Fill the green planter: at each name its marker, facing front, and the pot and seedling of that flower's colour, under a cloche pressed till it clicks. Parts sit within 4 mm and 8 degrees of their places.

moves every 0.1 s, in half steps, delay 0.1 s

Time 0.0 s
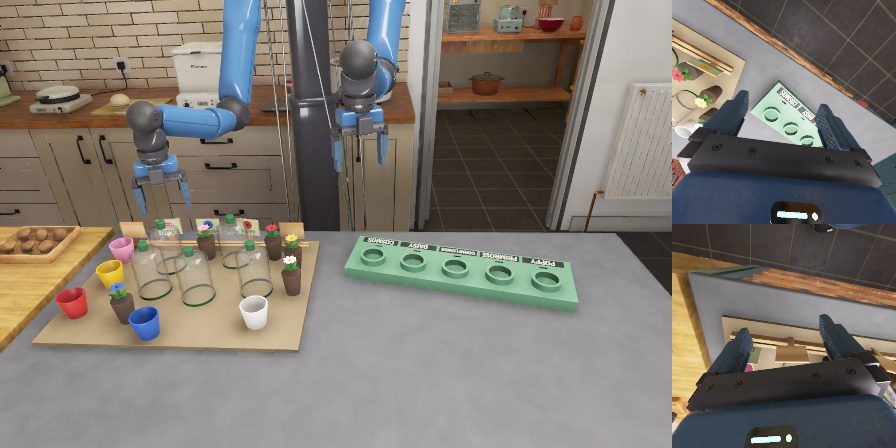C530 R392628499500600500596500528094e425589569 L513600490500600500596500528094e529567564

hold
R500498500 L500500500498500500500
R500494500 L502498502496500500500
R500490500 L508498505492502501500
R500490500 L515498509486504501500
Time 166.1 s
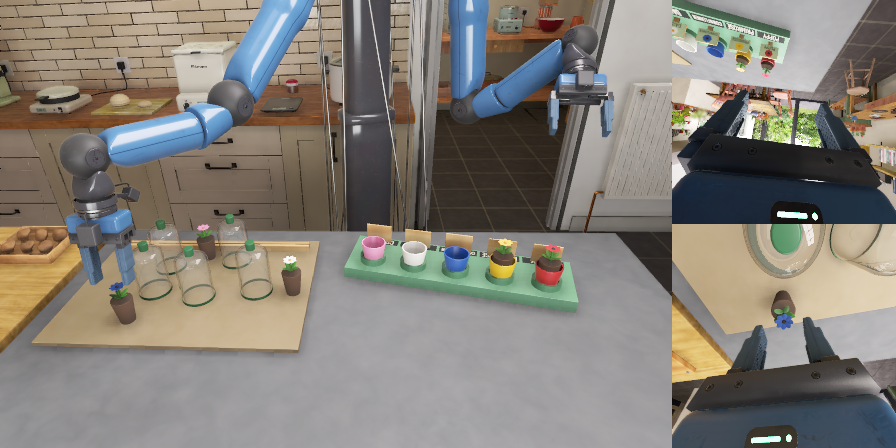C530 R395622416499599483600500493052e444561490 L631583484482567428597500476094e593590569

R500500500
hold
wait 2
R500512502
R500528502500500500497
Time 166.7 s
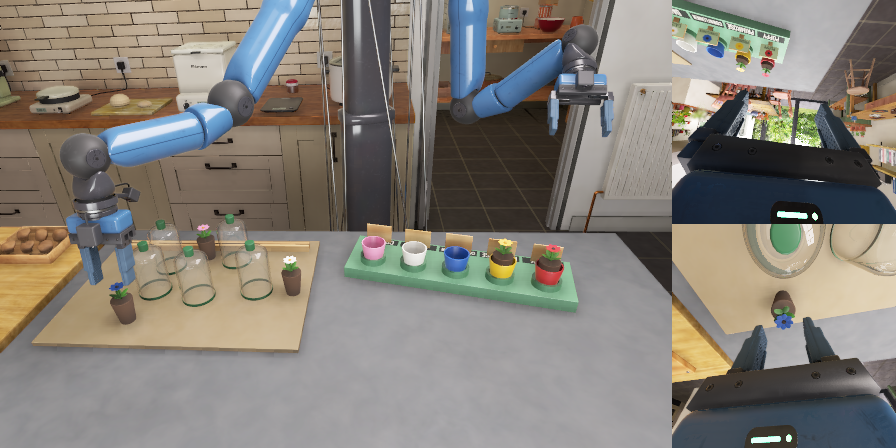C530 R395622416499599483600500493052e445561490 L631583484482567428597500476094e593590569

R500542502
R500546500
R500540500
R500528500498500500497
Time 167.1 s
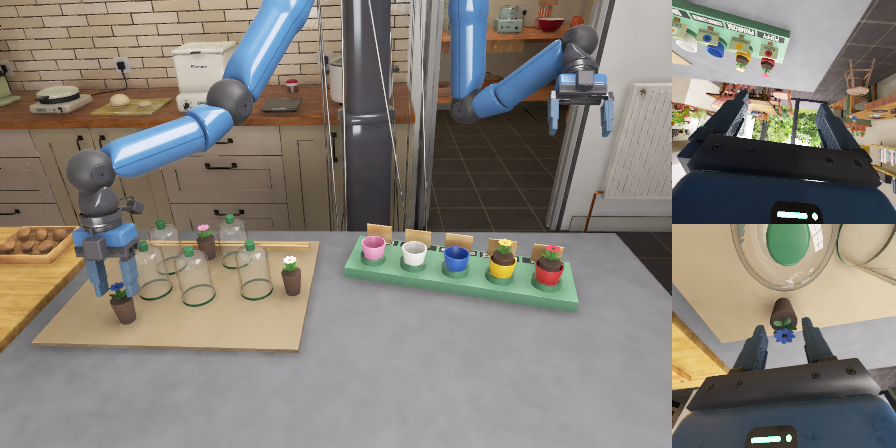C530 R396631417499599483600500493049e444560489 L631583484482567428597500476094e593590569

R500516500
R500508502500500500497
R498502500
R500500500500500500497
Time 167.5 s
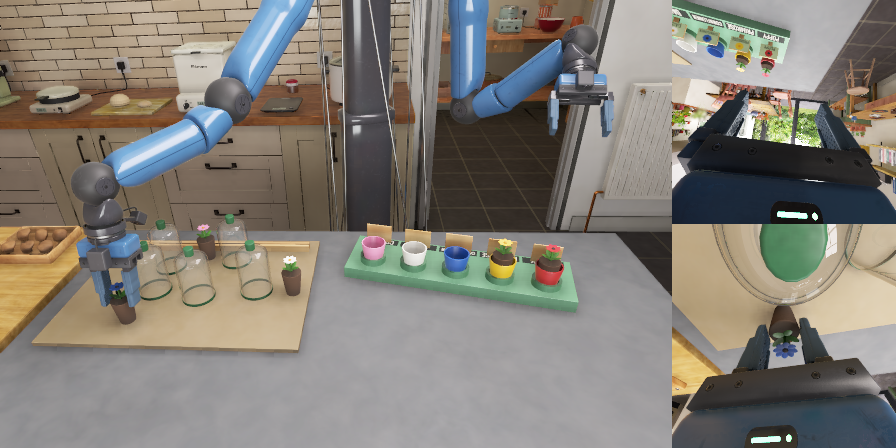C530 R396635417499598482600500493043e443559489 L631583484482567428597500476094e593590569

hold
R500500500500500500497
hold
hold
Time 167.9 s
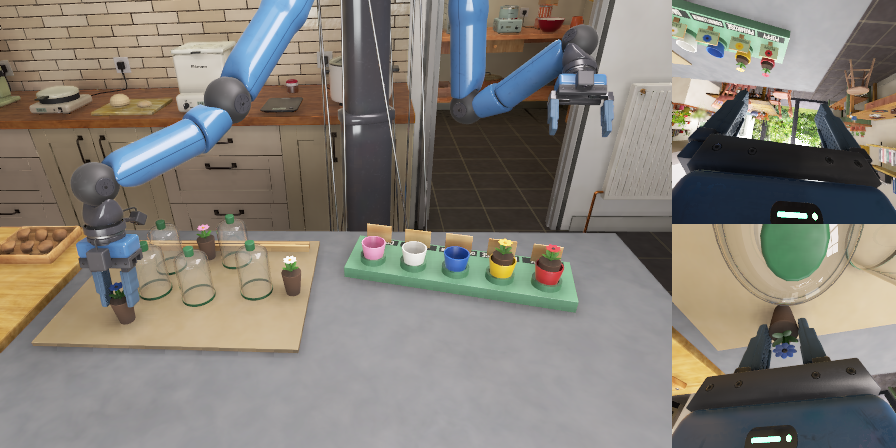C530 R395635417499598482600500493039e443559489 L631583484482567428597500476094e593590569

hold
hold
R500498502500500500497
R500500502500500500496
R500500500
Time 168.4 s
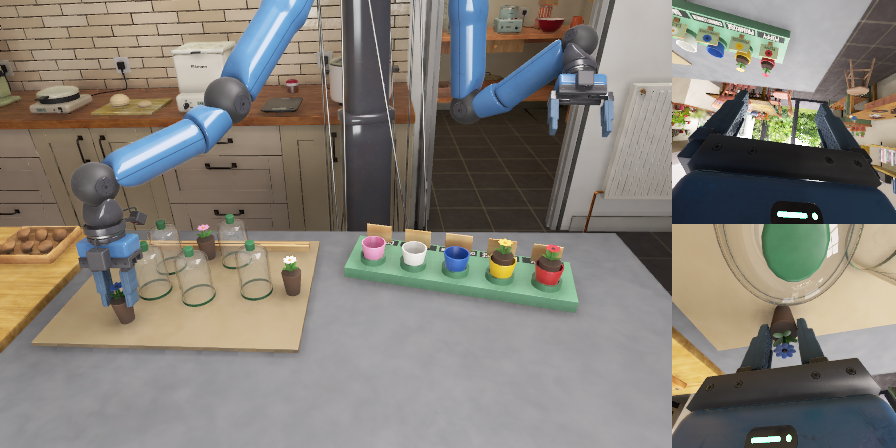C530 R395635417499598482600500493036e443559489 L631583484482567428597500476094e593590569

hold
hold
R502494500
R506484502
R516468503
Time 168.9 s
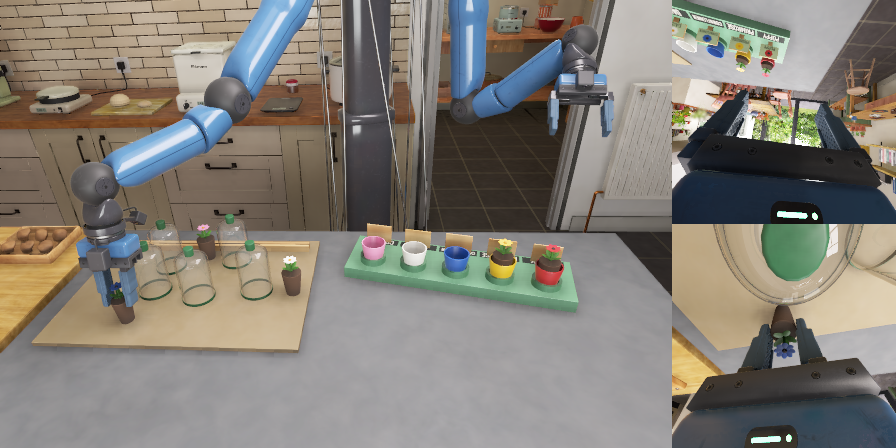C530 R396635417499598482600500493034e444560489 L631583484482567428597500476094e593590569

R526452504
R539438507500498500500
R551426510
R563422511500496500500
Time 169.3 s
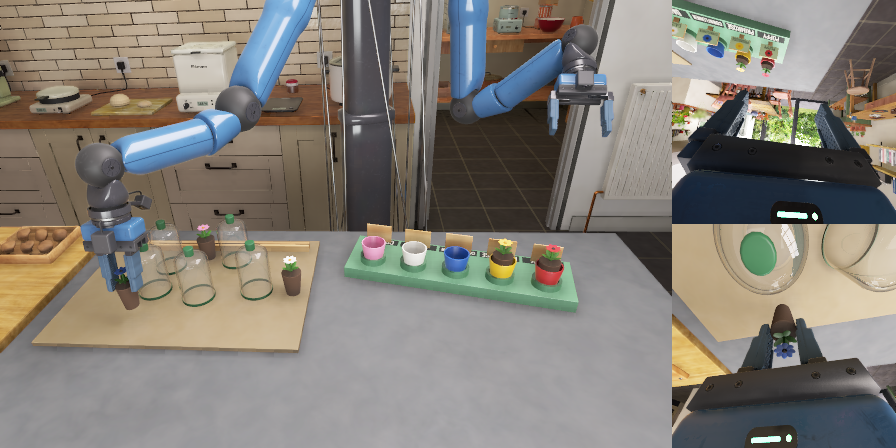C530 R401625418499598482600500494034e449566493 L631583484482567428597500476094e593590569

R571424510
R579434512500496500500
R585446513500496500500
R593464515498496500500
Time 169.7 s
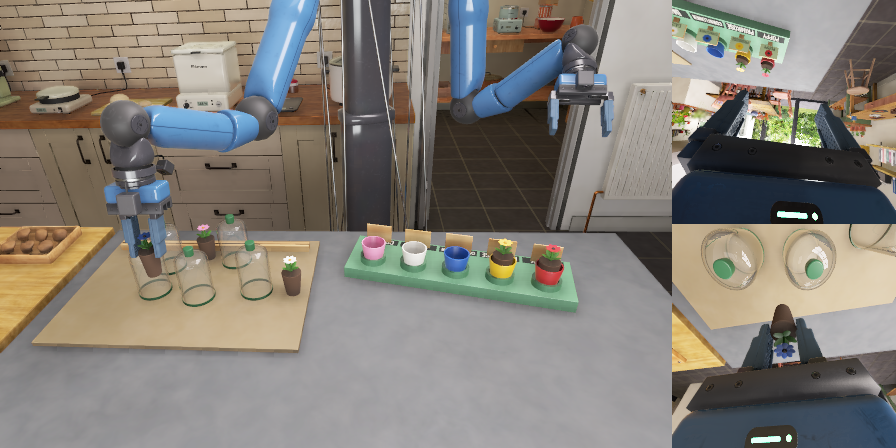C530 R416609420499598482600501496034e457572497 L631583484482567428597500476094e593590569

R601478514494494500500
R606490516492494501500
R608498516492494503500
R610504515494494500500
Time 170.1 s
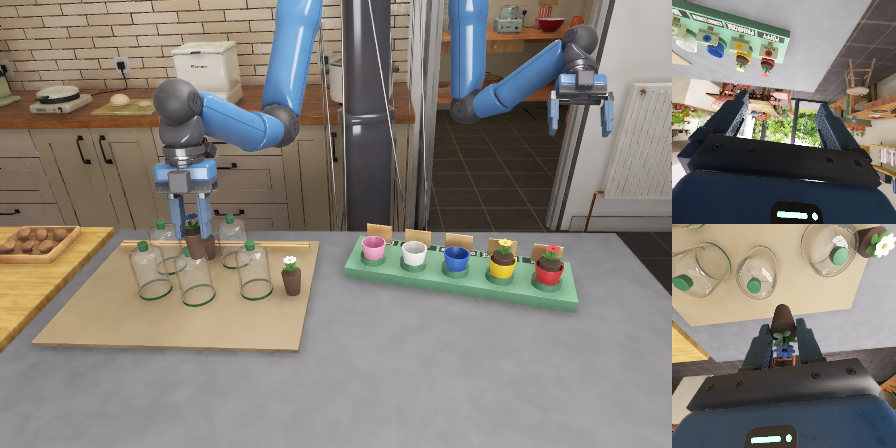C530 R438603423498597477600502500034e468579503 L631583484482567428597500476094e593590569

R608506516496496498500
R608508516498496498500
R608510516500494498500
R608512517500494498500
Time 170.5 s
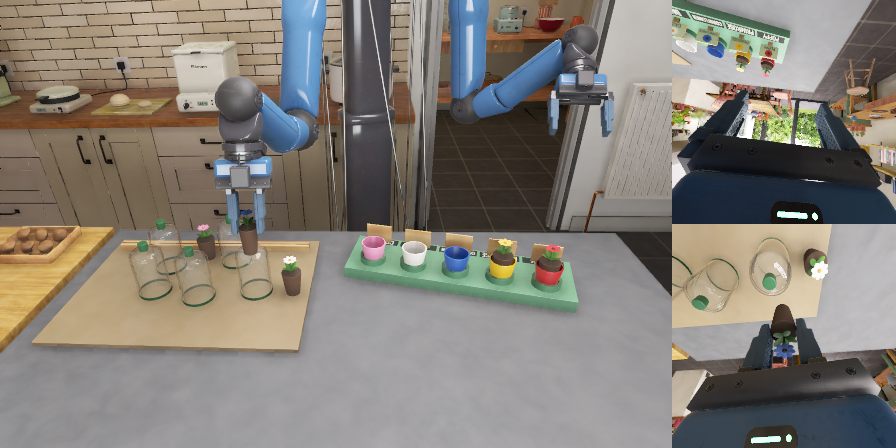C530 R462604427499597474600502503034e478584512 L631583484482567428597500476094e593590569

R608512519500494496500
R608512517500494496500
R608512517
R608512517502496498500
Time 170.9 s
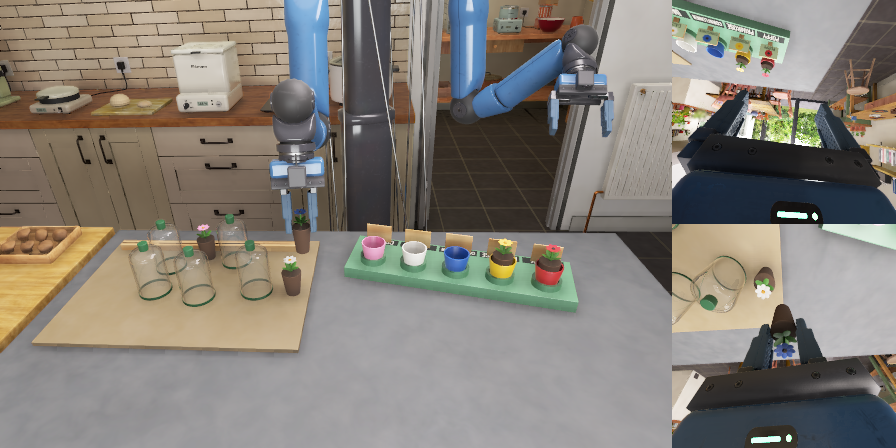C530 R486607431501596474600501508034e485586517 L631583484482567428597500476094e593590569

R608512517502494496500
R608512517502494496500
R608512517504494498500
R608512517506494500500
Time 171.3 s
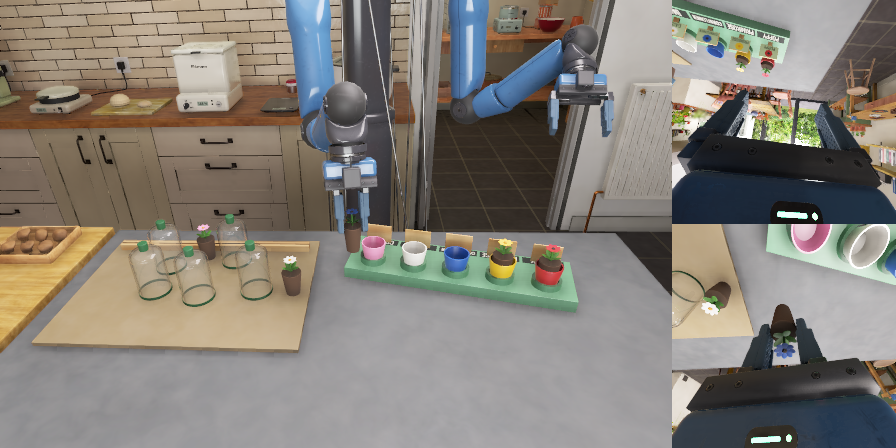C530 R510610435503597475599499511034e491587520 L631583484482567428597500476094e593590569

R608512517504494500500
R606512520504494500500
R606512520506496500500
R602512518504496500500
